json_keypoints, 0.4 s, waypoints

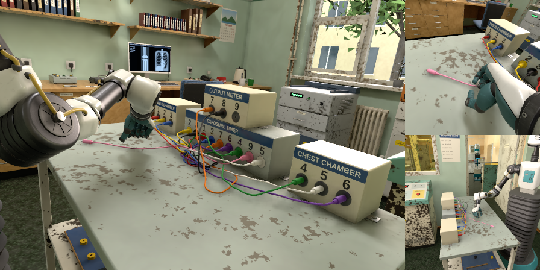R 445 -267 837, -5 44 -90, 99 11 0, 10, tips 18 29 106, 17 65 108, 6 43 74, -10 40 66, -22 39 60. Base. Camera -294 -710 1109, 93 25 -27, 28 -96 8
{"arm": {"points": [450.8, -319.4, 944.7, 430.6, -268.5, 836.9, 460.3, -265.2, 837.0], "thumb": [17.6, 29.3, 105.9], "index": [17.5, 64.9, 107.8], "middle": [6.4, 43.5, 74.4], "ring": [-9.7, 40.1, 66.3], "little": [-21.5, 39.4, 59.9]}, "base": [0.0, 0.0, 0.000]}

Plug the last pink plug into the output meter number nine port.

{"arm": {"points": [450.2, -322.4, 943.9, 429.9, -271.1, 836.3, 459.9, -267.8, 836.4], "thumb": [17.7, 29.0, 106.0], "index": [18.0, 64.9, 107.5], "middle": [6.4, 43.5, 74.5], "ring": [-9.7, 40.1, 66.4], "little": [-21.4, 39.0, 59.2]}, "base": [2.9, 34.1, -0.002]}
